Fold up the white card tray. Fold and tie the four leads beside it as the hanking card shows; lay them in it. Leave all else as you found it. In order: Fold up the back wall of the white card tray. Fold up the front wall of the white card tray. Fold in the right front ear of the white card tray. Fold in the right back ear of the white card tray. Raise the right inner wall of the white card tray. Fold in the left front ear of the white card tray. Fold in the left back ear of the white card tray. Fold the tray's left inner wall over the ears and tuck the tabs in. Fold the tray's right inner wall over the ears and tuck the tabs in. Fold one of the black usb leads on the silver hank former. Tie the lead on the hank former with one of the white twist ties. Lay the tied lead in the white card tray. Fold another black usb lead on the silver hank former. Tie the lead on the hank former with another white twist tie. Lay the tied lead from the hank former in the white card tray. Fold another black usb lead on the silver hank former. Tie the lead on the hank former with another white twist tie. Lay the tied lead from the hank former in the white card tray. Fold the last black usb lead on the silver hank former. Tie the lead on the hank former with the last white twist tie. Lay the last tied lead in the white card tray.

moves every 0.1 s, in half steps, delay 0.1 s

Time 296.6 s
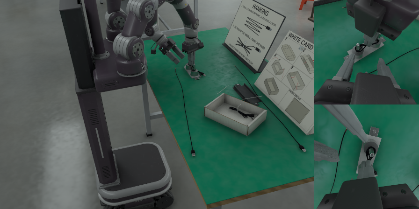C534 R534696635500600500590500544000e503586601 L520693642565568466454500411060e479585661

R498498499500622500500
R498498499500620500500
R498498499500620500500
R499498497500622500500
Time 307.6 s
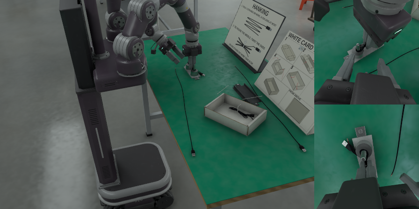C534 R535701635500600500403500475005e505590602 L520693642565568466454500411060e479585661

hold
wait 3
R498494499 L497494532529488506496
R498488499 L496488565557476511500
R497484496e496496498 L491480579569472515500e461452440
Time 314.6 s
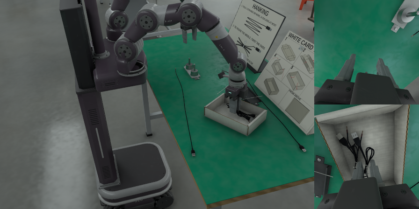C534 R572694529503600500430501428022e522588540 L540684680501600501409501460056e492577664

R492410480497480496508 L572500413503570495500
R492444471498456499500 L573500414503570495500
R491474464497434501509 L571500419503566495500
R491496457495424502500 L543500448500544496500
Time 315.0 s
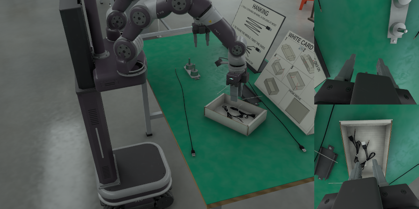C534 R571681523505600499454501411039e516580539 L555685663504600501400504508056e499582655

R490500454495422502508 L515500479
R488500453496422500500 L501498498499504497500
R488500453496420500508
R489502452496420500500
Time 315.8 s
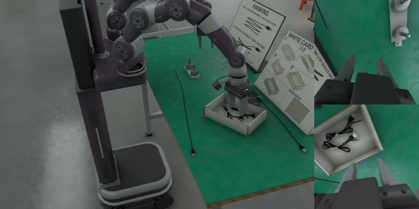C534 R568683502505600497561495421055e515583528 L557685660506600501401506516056e500583654

R489502452491422500500
R489502452491420500500
R489502452491420500500
R489502452493422501500
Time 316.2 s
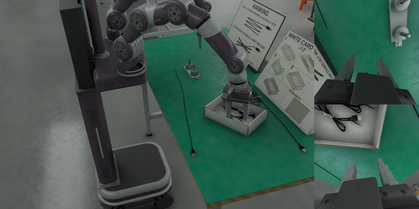C534 R566684492507600495594492468055e514585523 L557685660506600501401506516056e500583654

R489502456493428501500
R491500473496454500500
R496498491498482499500
hold
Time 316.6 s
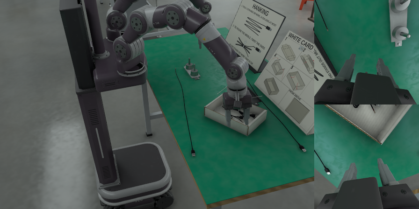C534 R565685485508600495600492502055e513586519 L557685660506600501401506516056e500583654

R499498502498500499500
hold
hold
hold
hold
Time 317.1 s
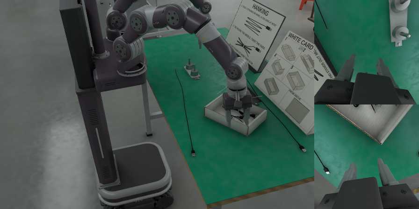C534 R565685485508600495600492502055e513586520 L557685660506600501401506516056e500583654

R496496503 L496498503
L497498505
hold
hold
hold
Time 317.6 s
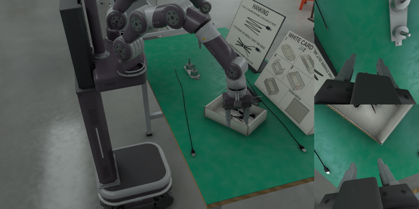C534 R565685486508600495600492502055e513586520 L557685660506600501401506516056e500583654

B496500500
B486499500
B472498501
B458496501
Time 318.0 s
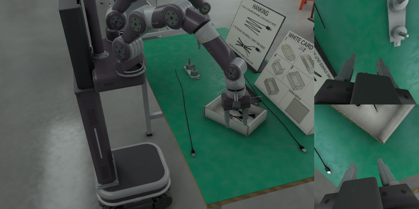C534 R561685484508600495600493502055e508586518 L553685659505600501401505516056e494582652

B447496501
B440495501
B438495502
B441495502
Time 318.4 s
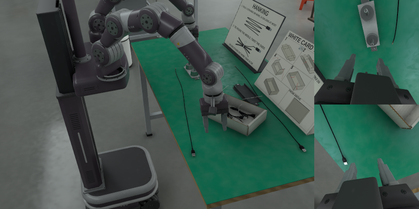C534 R537684477508600495600492502055e486586511 L528684651506600501401506515056e471582645

B449496501
B460497500
B474498500
B489499501
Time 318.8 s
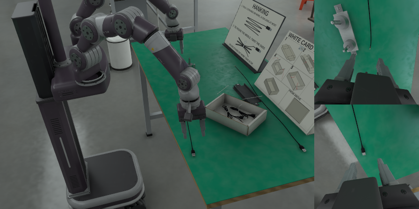C534 R520684471509599495600491503055e469586505 L511684646506600501401506515056e455583639

hold
hold
hold
hold
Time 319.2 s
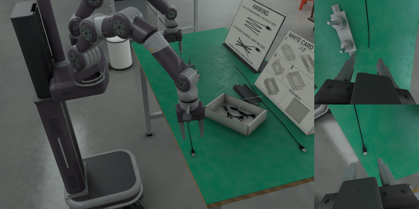C534 R522685472508600495600492503055e469586505 L512685646506600501401505515056e455583639

hold
R497540505504496505478e515540492 L496538500500498504471e515536501
R501582507506494510471 L497580501498494508460
R503590508506494510500 L499594502498494508460
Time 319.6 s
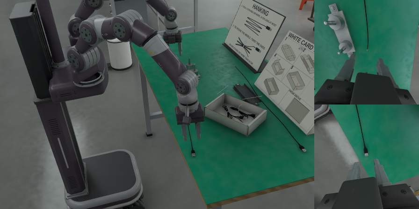C534 R521693472505600497600496505026e472594503 L511693646503600500401503513026e458590639

R501566503 L499574502500496504487
R494552504502498501500 L495560502499498502500
R495540502500500500500 L493544501
R497522501 L496526503
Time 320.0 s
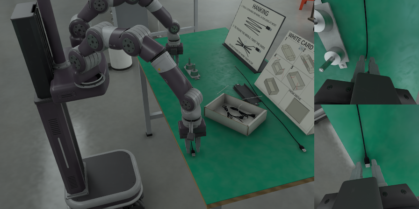C534 R521706473502600499600498506026e476602501 L511706646500600500401500511013e462599640

hold
hold
hold
hold
hold
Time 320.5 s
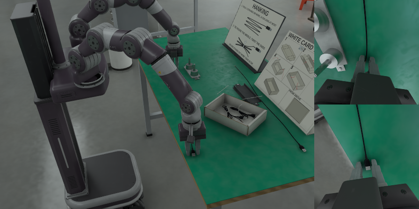C534 R521707472502600499600498506026e476603501 L511708646500600500401500511013e463600640

R499500502 L497500501
R499504502 L497504501
R497506501 L497506501
R497506501 L497506501
R497506501 L497506501
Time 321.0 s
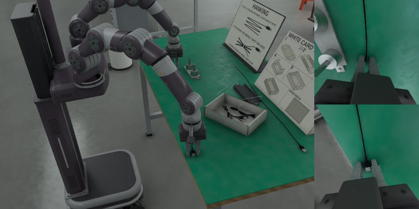C534 R521708472502600499600498506026e476604501 L511709646500600500401500511013e463600640

L500506500
R497506501500500500474 L500508500500500500486
hold
L503506499
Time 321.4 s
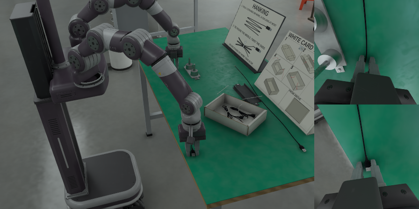C534 R520708472502600499600498506014e476604501 L510709646500600500401500511002e463601640

hold
R504506502
hold
hold
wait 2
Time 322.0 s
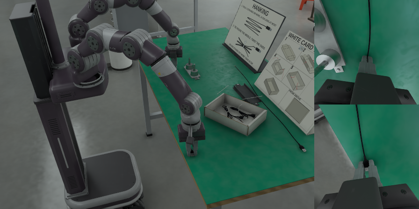C534 R520708472501600499600499506014e476604501 L510709646500600500401500511002e463601640

hold
R505460503496500494500 L504458497501500494500
R504414505494500490500 L505408496501500489500
R499382506494500490500 L497376496501500489500
R492382512494500490500 L489378503502498492500
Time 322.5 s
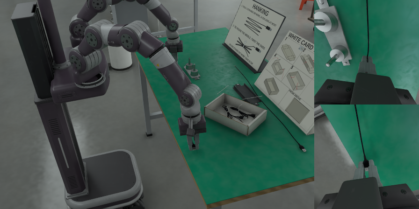C534 R522694473507600496600493507013e472592504 L512694645506600501401506511002e457589639

R500402531 L488400523502496492500
R508430558497498496500 L488430550501492494500
R520464593501496498500 L486464585503486495500
R523486617 L480488609505482496500
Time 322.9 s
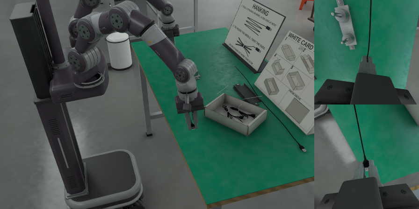C534 R524679487511599494599489508013e467581514 L509679658511599503401511504002e449579643

R525496627504496500500 L475498620505480496500
R524496629505496498500 L474498621505480496500
R524498629505496498500 L472498620505480494500
R524498629505496498500 L474498621505480494500
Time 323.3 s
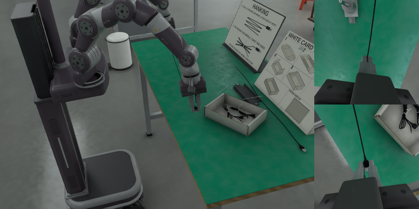C534 R528679510512599496599489510013e469578526 L504679680514599506401514492002e445579654

R526498630504496500500 L474500621505480496500
R526498630504496500500 L474500621505480496500
R526500630507496499500 L474500621507478495500
R525500627507496499500 L475498620507478495500
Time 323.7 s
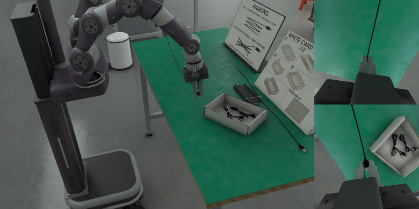C534 R534679541512599499598488513013e472579539 L498679708516598512405519476002e443582665

R525500627505496498500 L475498620505480494500
R522498619504496500500 L476498613505482496500
R514498579 L483500572504488497500
R505500530503498499500 L493498528
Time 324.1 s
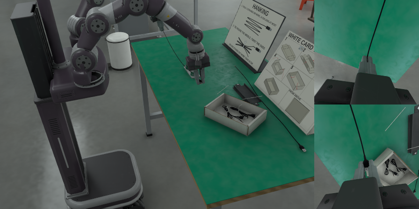C534 R538679560512599501598488515013e475582549 L495679726517597515408521467002e440587676

hold
R498498495
hold
hold
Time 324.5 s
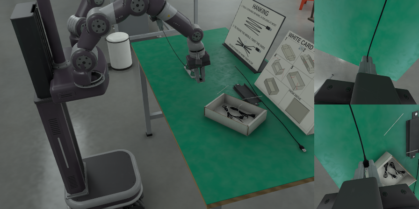C534 R538679560513599502598487515013e475582549 L494679726517597516408522467002e440587676

R500500500 L501500498
L502500496
hold
hold
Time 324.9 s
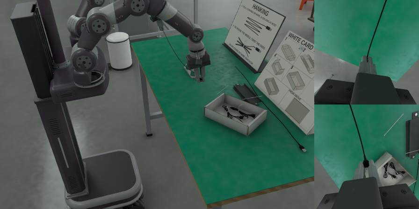C534 R538679560513599502598487515013e475582550 L495679726517597516408522467002e441588676

hold
hold
L496496503
L496496507
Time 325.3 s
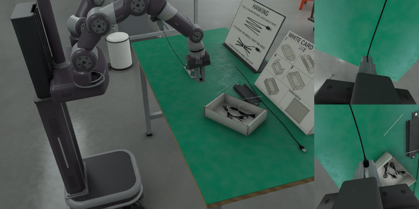C534 R538679560513599502598487515013e475582550 L495679726517597516408522467002e441588676

L495498509
L495498511
L495498511
L497498510
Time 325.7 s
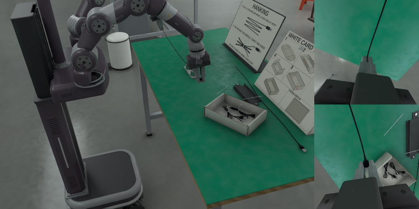C534 R538679560513599502598487515013e475582549 L494679729517597516408522467002e440589677

L497498510
L499498497
hold
hold
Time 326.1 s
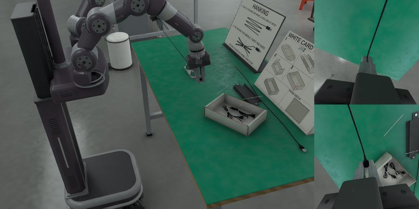C534 R538679561512599502598487515013e475582550 L494680729517597516408522467002e440589677

L498496499
hold
hold
hold
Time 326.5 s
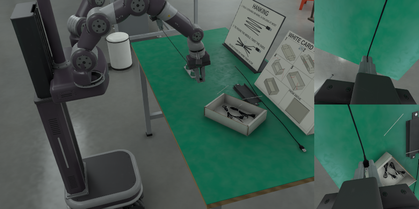C534 R538679561512599502598487515013e475582549 L494679729517597516408522467002e440589677

R541502508502500492500 L541500508506500492500
R582504515505500482500 L584504516511500483500
R600512520505500478500 L602512521515500480500
R592516518504502479500 L590516517514500482500
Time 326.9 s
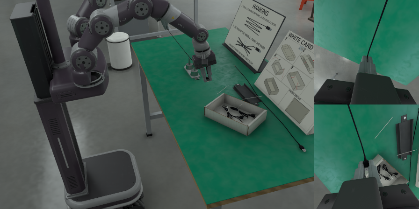C534 R552680564521598504597479515013e480589551 L507681732525594522410531468002e446596678

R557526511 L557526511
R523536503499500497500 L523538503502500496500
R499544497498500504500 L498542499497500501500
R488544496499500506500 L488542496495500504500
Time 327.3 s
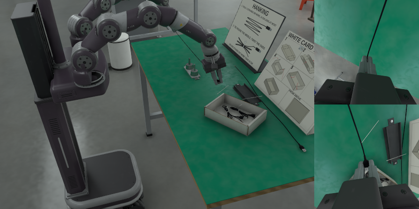C534 R559688565524597504596476514013e486598552 L515688734528593524412535469002e450605679

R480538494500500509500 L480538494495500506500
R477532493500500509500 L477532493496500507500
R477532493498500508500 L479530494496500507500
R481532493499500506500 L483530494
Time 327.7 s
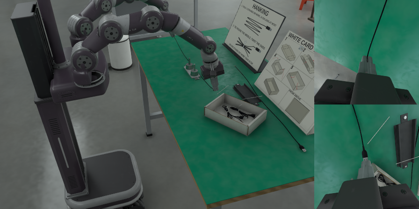C534 R555696564518598503597482514000e487601552 L511696733524595521410530468002e450608681

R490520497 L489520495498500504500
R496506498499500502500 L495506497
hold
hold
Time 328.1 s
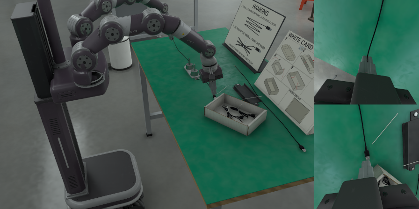C534 R554698564516599503598484515000e488603552 L510699733522595520410528468002e451610681

R501496503499498502520
R505494507500498504540
R508494511499498506500
R506494510500498504500
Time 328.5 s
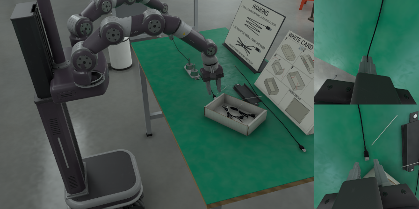C534 R555698565513599502598486516040e489605553 L510699733522595520410528468002e451610681

R502496505501498503500
hold
hold
hold
hold
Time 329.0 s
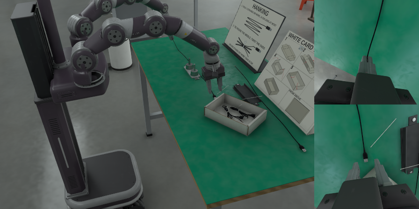C534 R556697566512599503598488517040e489606553 L510699733522595520410528468002e451610681

R499498497
hold
R497498496
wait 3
R499516502500504504493
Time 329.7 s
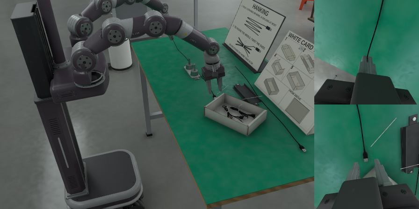C534 R556697566512599503598488516040e489606553 L510699733522595520410528468002e451610681

R498534504499506506485
R497544505498506508500
R499540506499506506500
R498526504500504504500
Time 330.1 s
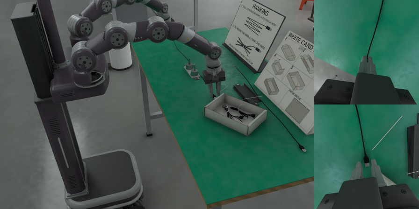C534 R556706567506600501599494512025e492615554 L510699733522595520410528468002e451610681

hold
hold
hold
hold
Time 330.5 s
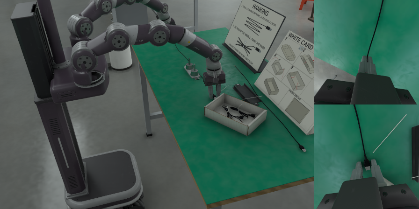C534 R556707567506600501599494512025e492616554 L510699733522595520410528468002e451610681

R498502499
R498506499
R498508499
R498508499
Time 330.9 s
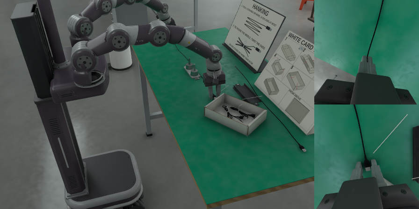C534 R556707567506600501599494512025e493617555 L510699733522595520410528468002e451610681

hold
R498508499500500500475
hold
hold
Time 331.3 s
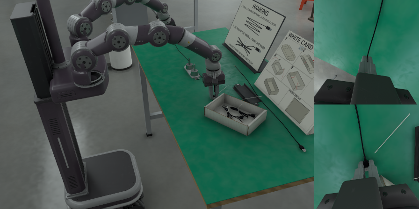C534 R555708567505600500599495512014e493618555 L510699733522595520410528468002e451610681

hold
R503506499
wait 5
R509482496503500490500 L508486497501500498500
R514458491504498484500 L515476497503500495500
